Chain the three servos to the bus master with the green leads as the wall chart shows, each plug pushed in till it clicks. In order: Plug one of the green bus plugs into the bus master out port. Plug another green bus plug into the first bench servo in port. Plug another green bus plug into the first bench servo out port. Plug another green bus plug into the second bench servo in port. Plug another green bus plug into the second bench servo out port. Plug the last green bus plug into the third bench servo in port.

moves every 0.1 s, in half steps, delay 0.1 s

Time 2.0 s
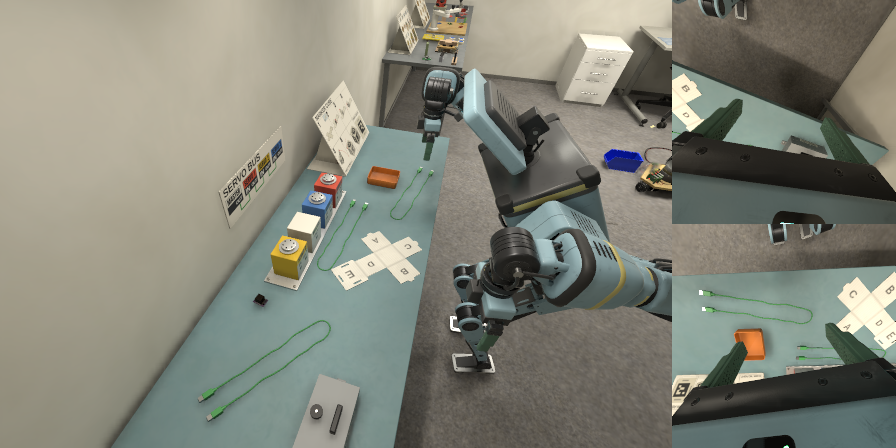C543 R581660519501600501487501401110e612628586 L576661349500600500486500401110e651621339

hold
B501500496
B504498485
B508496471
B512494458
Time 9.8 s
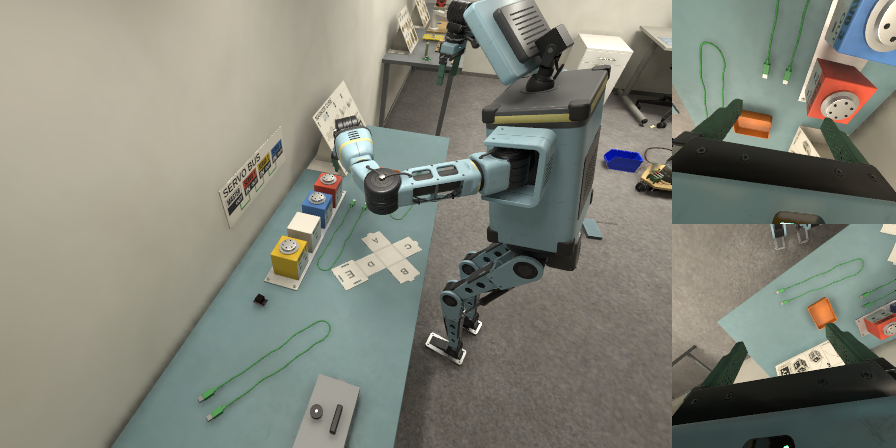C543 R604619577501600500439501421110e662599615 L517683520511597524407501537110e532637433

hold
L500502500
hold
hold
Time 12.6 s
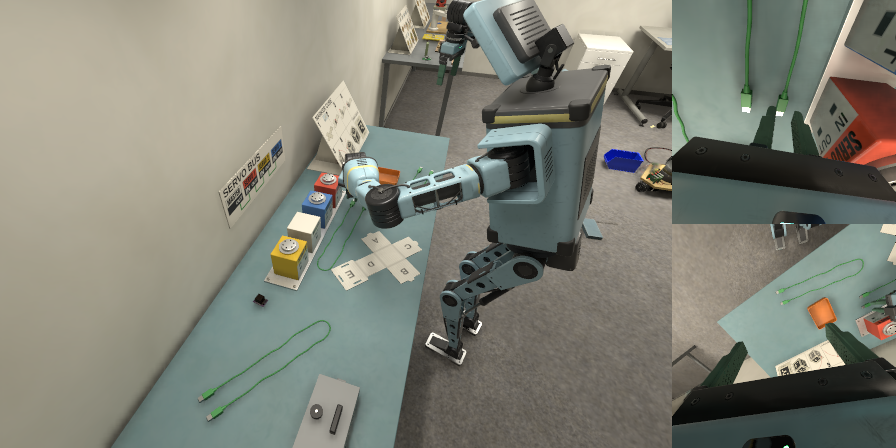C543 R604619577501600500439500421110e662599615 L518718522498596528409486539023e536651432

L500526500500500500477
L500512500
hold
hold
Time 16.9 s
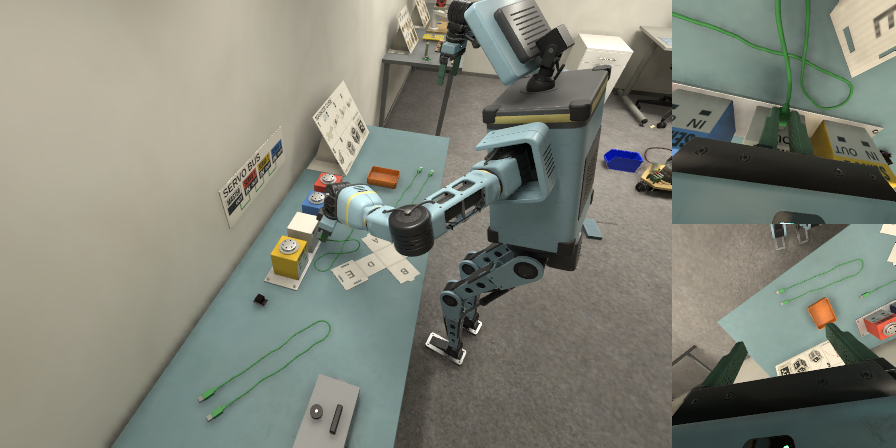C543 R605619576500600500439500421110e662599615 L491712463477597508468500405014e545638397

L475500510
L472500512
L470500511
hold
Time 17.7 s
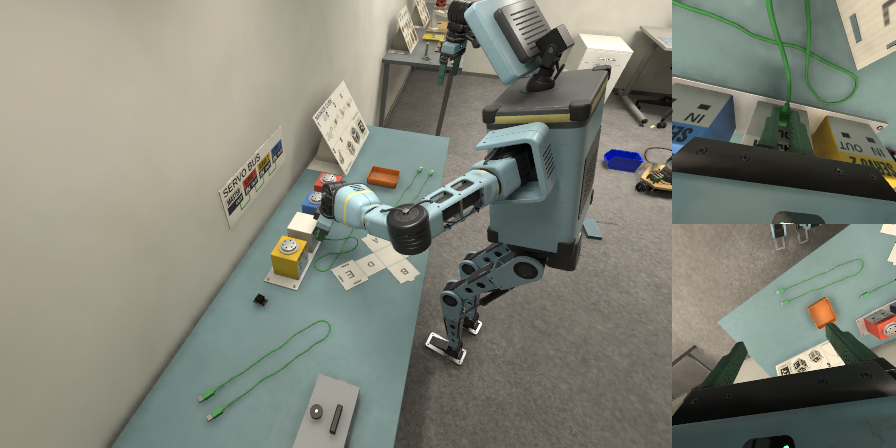C543 R605619577501600500439500421110e662599615 L488712464476597508467500405014e544639398

L506500500
hold
hold
L502500500500500500500
hold
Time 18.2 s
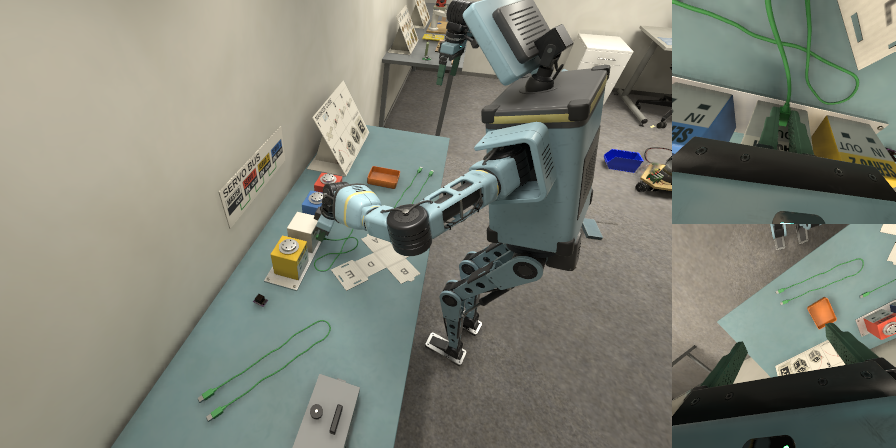C543 R604619577501600500439501421110e662599615 L489712464475596509468500405014e545638397

hold
hold
L500500500500500500500
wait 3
L500500500500500500516
hold
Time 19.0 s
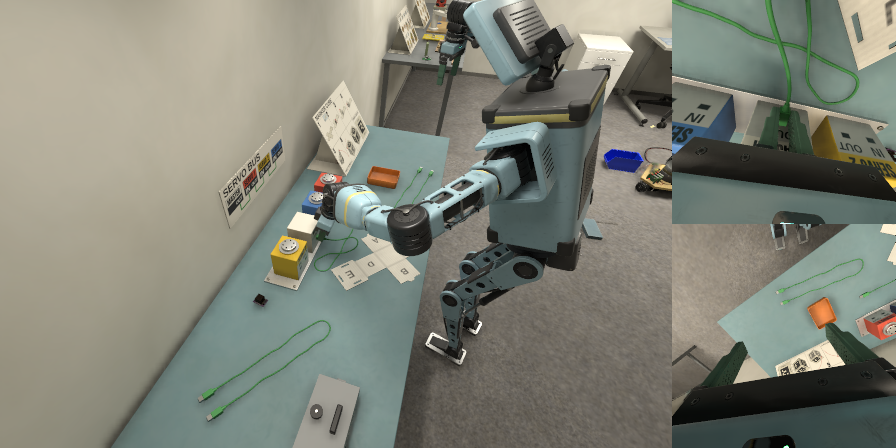C543 R604619577501600500439500421110e662599615 L489712464475596509468500405014e545638397

hold
hold
L500500500500500500506
L504492499
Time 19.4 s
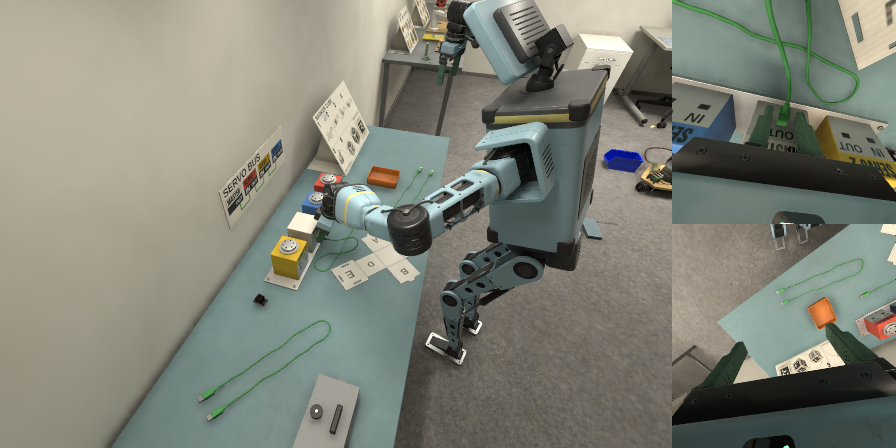C543 R604619577501600500439500421110e662599615 L489712464475596509468500405036e545638398

L511482497499500498500
L517466498499502498500
L520454501500506500500
L528462519500522500500
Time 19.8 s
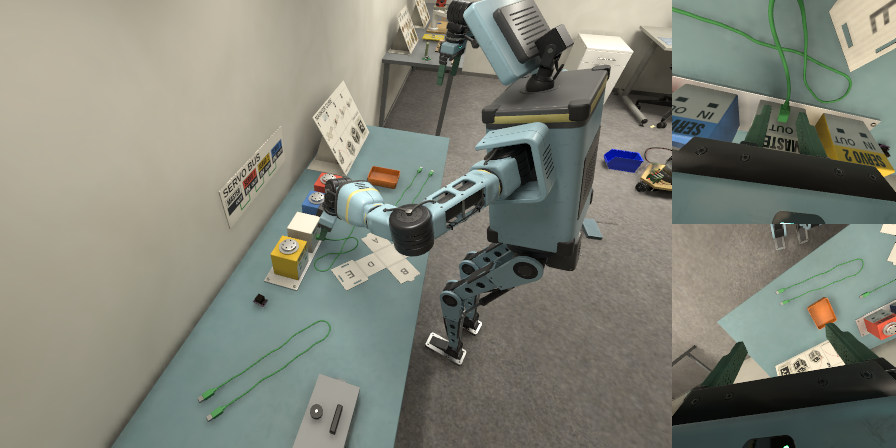C543 R604619577501600500439500421110e662599615 L491707463476597509466500406036e545637396

L540482547500542498500
L550496570500558498500
L561500585500572500500
L567500593500580500500
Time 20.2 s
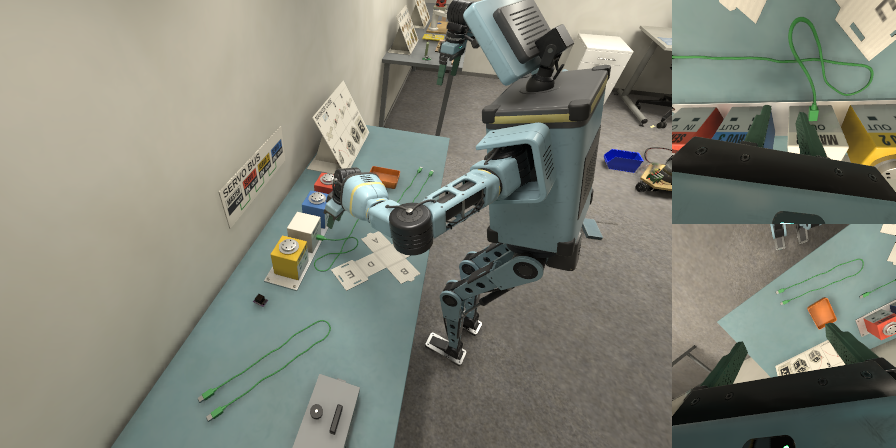C543 R604619577501600500439501421110e662599615 L501703475480597517436500424036e545636396

L571500594500582498500e476514546
L570500592500582498500e474514553
L570500592500582498500e474518562
L570500590500580498500e477520568
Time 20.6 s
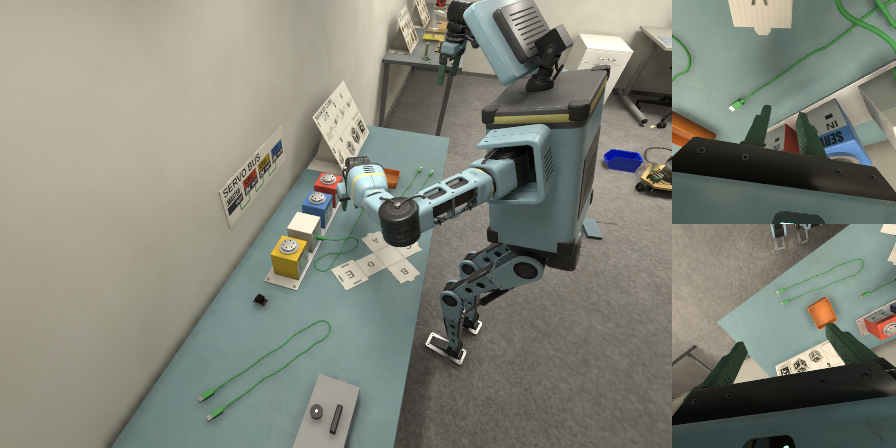C543 R604619577501600500439501421110e662599615 L517703496494597525403501476036e540640406

L569500587500578500500e479520575
L558514572500566500500e485520568
L543532552500548498500
L523536531500528500500
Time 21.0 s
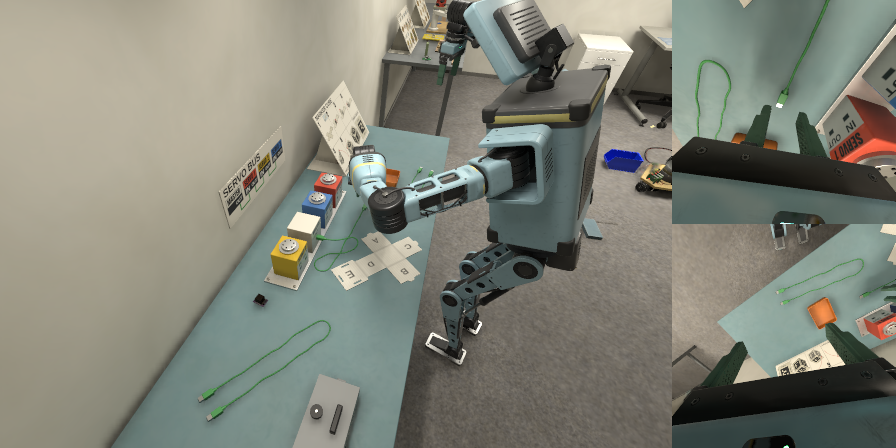C543 R604619577501600500439500421110e662599615 L531706514510597524406501533036e535645425

L510530511502512500500
L503516503
L500506500500500500500
hold
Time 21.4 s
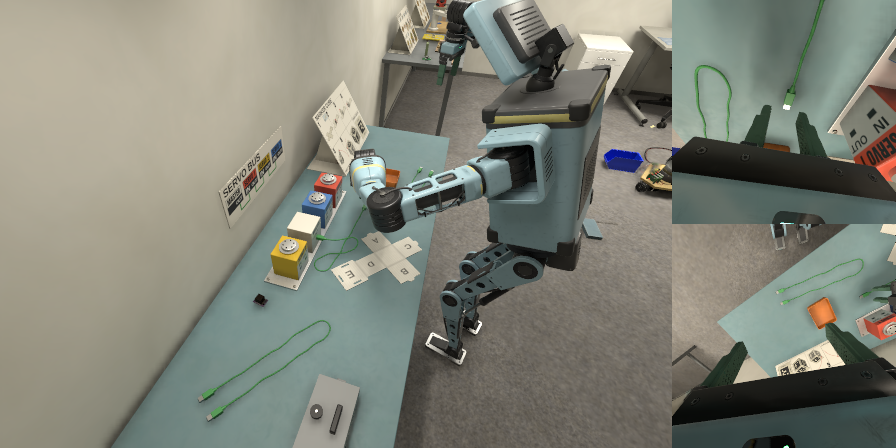C543 R604619577501600500439501421110e662599615 L533710516511597524408501539036e535648426

hold
hold
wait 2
L498502501
L495508503501502502500
